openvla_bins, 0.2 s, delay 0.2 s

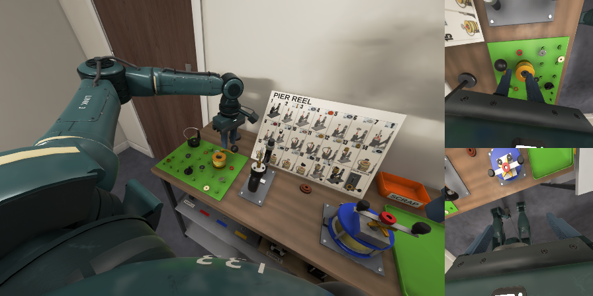R 296 93 147, 0 77 64, 80 39 -46, 110. L 23 -19 576, 0 76 65, -74 43 -51, 30. Base. Head 37 40. Camera 483, 0 -77 -64

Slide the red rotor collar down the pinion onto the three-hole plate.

128 128 128 128 128 128 255 130 144 140 128 129 129 69 128 128 128 128 128
